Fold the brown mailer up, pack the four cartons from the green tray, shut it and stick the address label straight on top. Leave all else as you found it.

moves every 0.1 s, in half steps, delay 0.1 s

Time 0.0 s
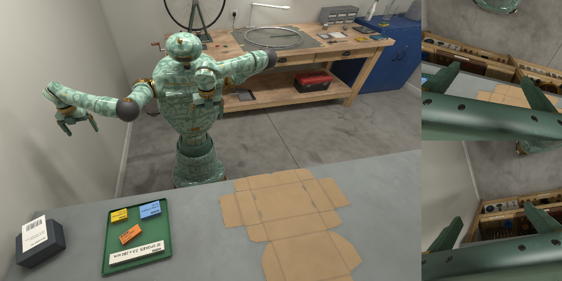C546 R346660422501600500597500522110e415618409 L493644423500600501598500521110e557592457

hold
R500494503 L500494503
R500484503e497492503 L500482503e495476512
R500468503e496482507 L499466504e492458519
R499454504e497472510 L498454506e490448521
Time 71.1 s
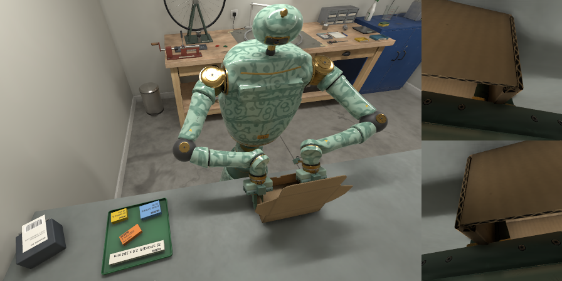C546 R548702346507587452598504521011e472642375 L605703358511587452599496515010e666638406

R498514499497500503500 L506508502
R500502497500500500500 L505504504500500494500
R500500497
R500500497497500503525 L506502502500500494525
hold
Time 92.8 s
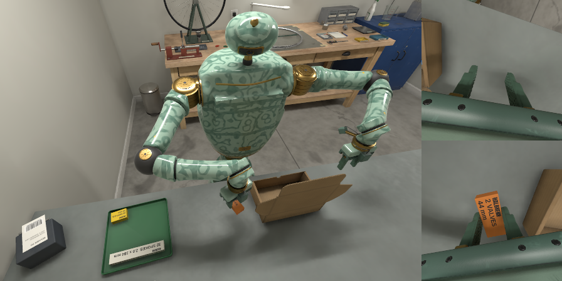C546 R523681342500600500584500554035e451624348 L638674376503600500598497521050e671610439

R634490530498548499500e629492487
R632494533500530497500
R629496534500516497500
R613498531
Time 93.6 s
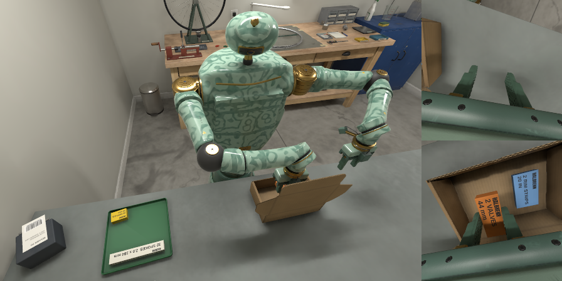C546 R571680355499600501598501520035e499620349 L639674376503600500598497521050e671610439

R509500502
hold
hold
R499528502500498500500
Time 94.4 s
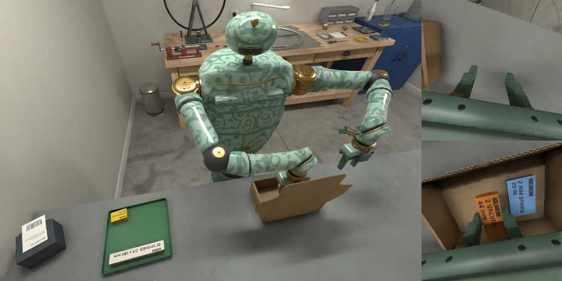C546 R575689356499600500598501522035e503628352 L639674376503600500598497521050e671610440

R497550500
R500538500
R500526500498500499511
R499514502
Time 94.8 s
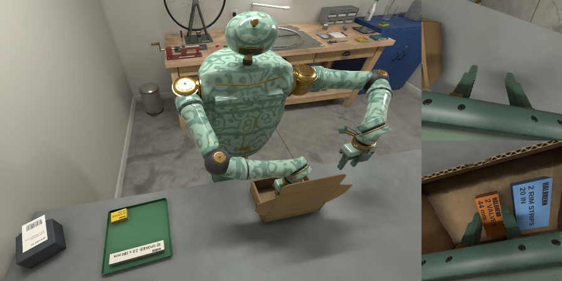C546 R575701356500600500598500521035e503634354 L639674376503600499598497521050e671610440

hold
hold
hold
hold
R500444500
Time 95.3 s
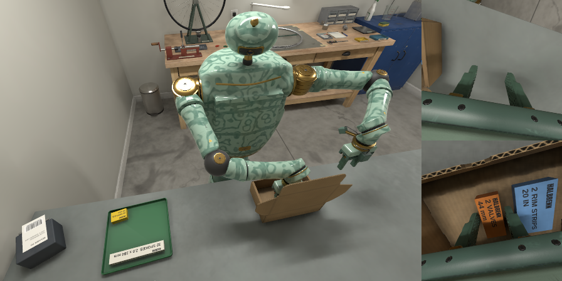C546 R575702356500600500598500522046e503636355 L639674376503600499598497521050e671610440

R496394499500500500504
R470380498
R437402497503498500508
R403442494
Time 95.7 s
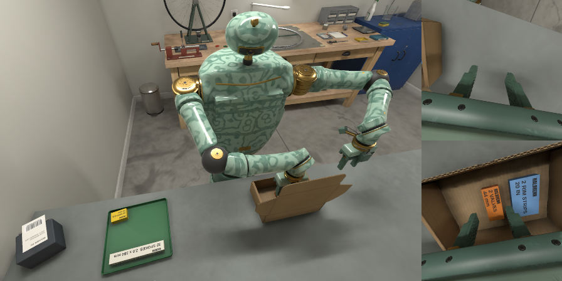C546 R572686356500600499598500522050e499625350 L639674376503600499598497521050e671610440

R379478491502496501508e385486475
R367498492e373500486
R365502492502496501507e371504498
R366502494e369502509
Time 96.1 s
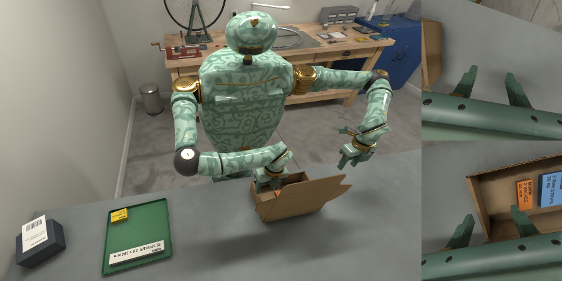C546 R549679354501600500597499524066e476620345 L639674376503600499598497521050e671610440

R365502492500496503504e370500520
R366506491500496503500
R366508488
R365510485503498503500
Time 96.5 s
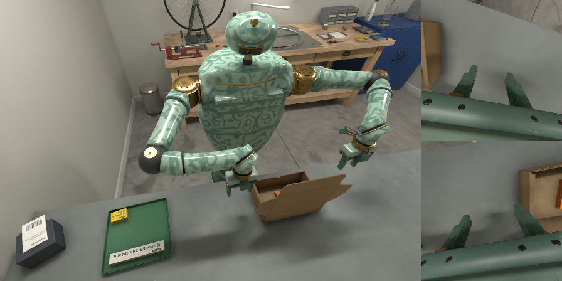C546 R522680352501600499596499527077e448621349 L638674376503600500598497521050e671610440

R365512485502496501500
R365514485502496501500
R365514482500496503500
R365514482500496503500
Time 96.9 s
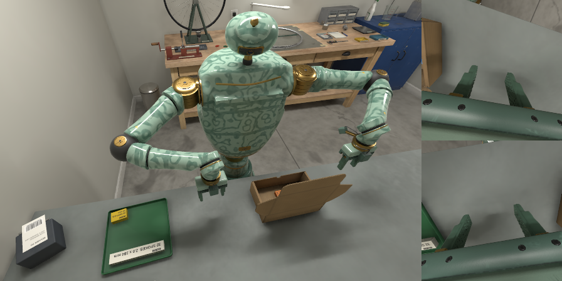C546 R495682348501600500596499529077e423620363 L638674376503600499598497521050e671610440

R367512484
R368512482500498500500
R368512482500496500500
R370512484499496502500
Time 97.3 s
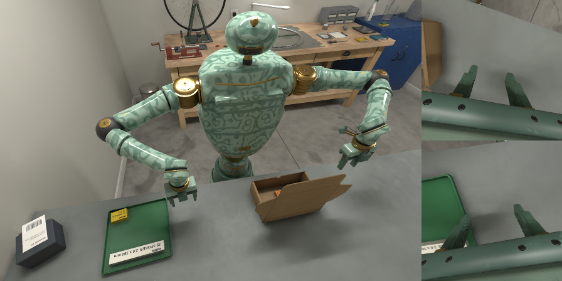C546 R467685344501600500595499531077e406617382 L638674376503600499598497521050e671610440

R368512485
R367512484499496502500
R368512482
R370512484500496503500
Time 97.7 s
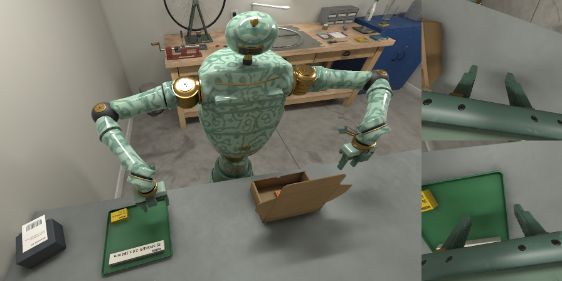C546 R440688340501600500594499534077e399612397 L638674376503600499598497521050e671610440

R372510483
R388508486499496502500
R408508488
R431506491
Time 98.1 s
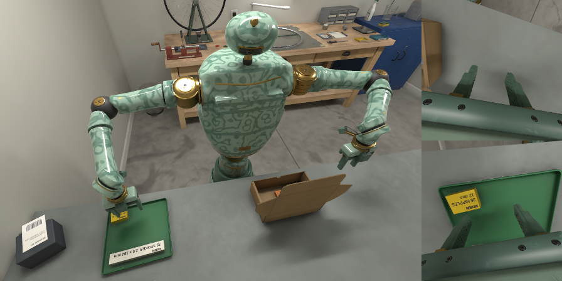C546 R414690336500600500593500536077e397610403 L638674376503600499598497521050e671610440

R451504493
R474502496
hold
hold
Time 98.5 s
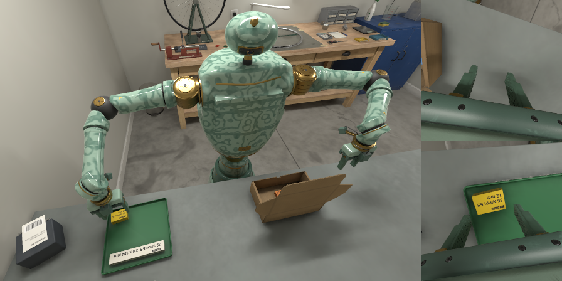C546 R403692335500600500593500536077e397610403 L638674376503600499598497521050e671610440

R503500500500498500500
hold
R500498500500500500500
R499502502
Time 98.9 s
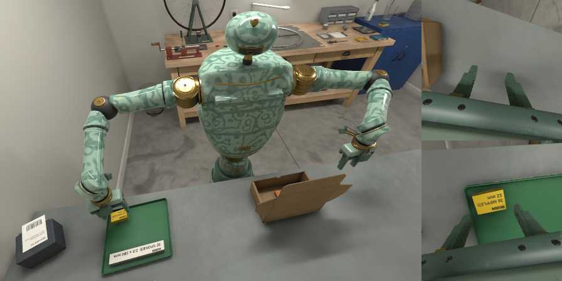C546 R403692335500600500593500537077e397610403 L638674376503600500598497521050e671610440

R500520503
R502538507
R500542506
R499534502
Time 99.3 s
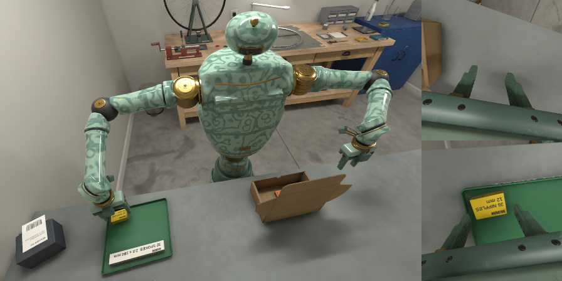C546 R403697335500600500593500537077e398611402 L638674376503600499598497521050e671610440

R499526502
R502518501
R500510500
hold
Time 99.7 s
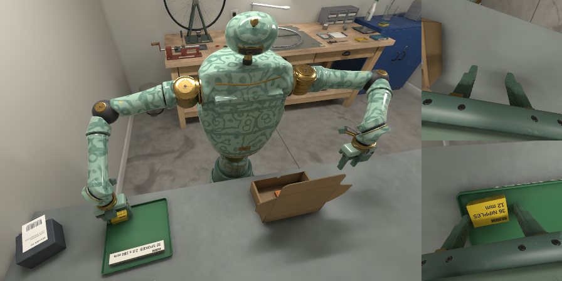C546 R403702335500600500593500537077e398613400 L638674376503600499598497521050e671610439

hold
R502500501500498500479
hold
hold
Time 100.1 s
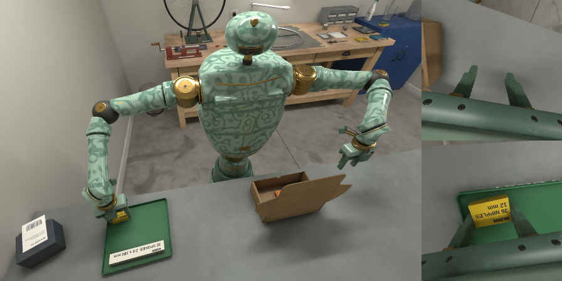C546 R403703335500600500593500537061e398613400 L638674376503600499598497521050e671610440

R499500502
R499500502500500500494
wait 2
R516450503500496500500
R539408510500486500500
R577416521500470500500
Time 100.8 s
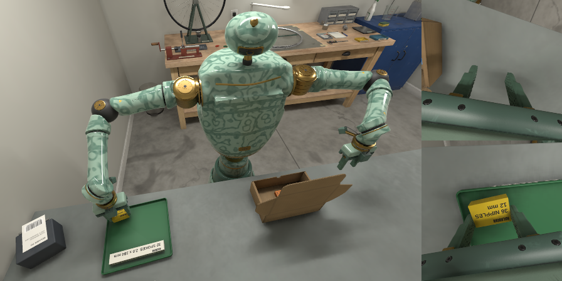C546 R405696336500600500592500540061e398612401 L638674375503600500598497521050e671610440

R613454531501456498500
R632478531503450500500
R635484533503448500500
R636486534503448497500
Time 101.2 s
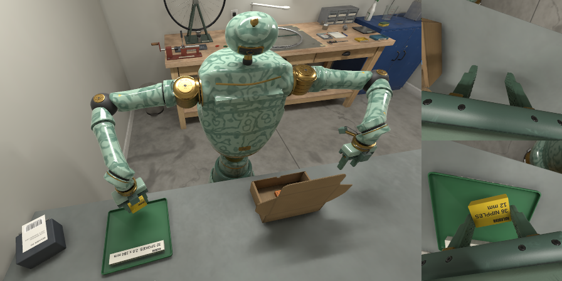C546 R428687342499600500575501566061e397609405 L638674376503600500598497521050e671610439

R639486537503446497500
R638486536501446498500e519524440
R638486536501446498500
R636484534501448498500
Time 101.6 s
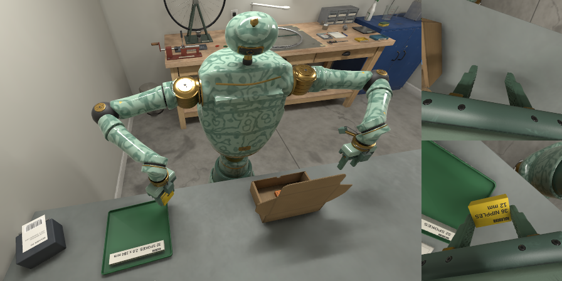C546 R456684350499600500545500589061e399613396 L638674376503600500598497521050e671610439

R636486537501448498500
R636486534501450498500
R637488530501452498500
R638490517501462498500
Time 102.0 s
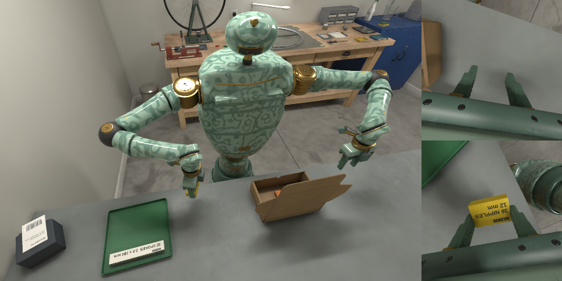C546 R484681358500600500510500600061e410620376 L638674376503600500598497521050e671610439

R638494504500474500500
R639496495498482499500
R638498489500488497500
R638500486500490497500
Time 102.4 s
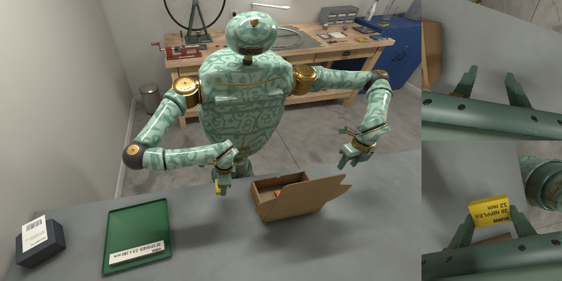C546 R512680358499600500491500600061e436624355 L638674376503600500598497521050e671610439

R636500485500490497500
R639498485500490497500
R634498485498492499500e631508491
R617500486497492497500
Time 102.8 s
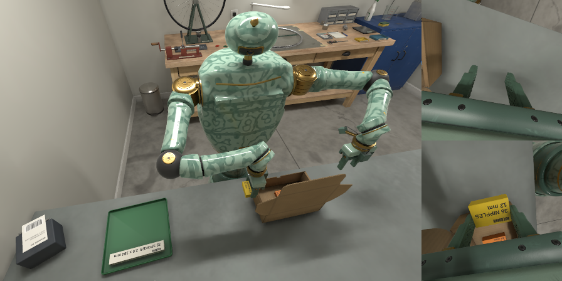C546 R541680356499600501483499599061e466625346 L638674376503600500598497521050e671610439

R596500489498494496500
R574498490500496497500
R552498492500498497500
R528500495
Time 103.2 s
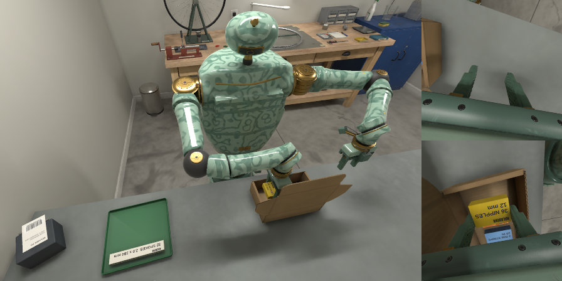C546 R560679354499600501479499598061e486626347 L639674376503600500598497521050e671610439

R508500496498500499500
hold
hold
hold
hold
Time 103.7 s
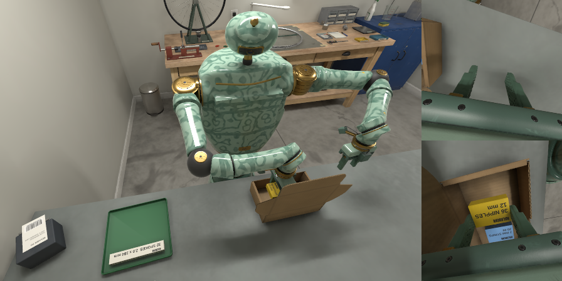C546 R563679354500600500478500598061e490626347 L638674376503600499598497521050e671610439

R499530502
R499560502500502500500
R500574503
R499570502
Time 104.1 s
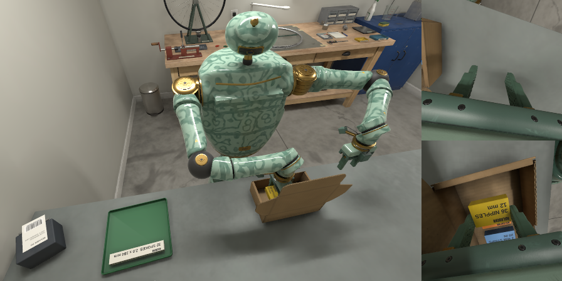C546 R563688354500600500479500598061e490630348 L639674376503600500598497521050e671610440

R497562503
R499550502
R499538502
R499526502500500500511e501524511
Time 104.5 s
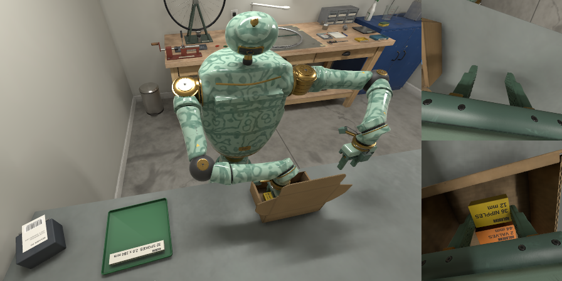C546 R563700354500600500480500598061e490638352 L638674376503600499598497521050e671610440

R497514500
hold
hold
hold
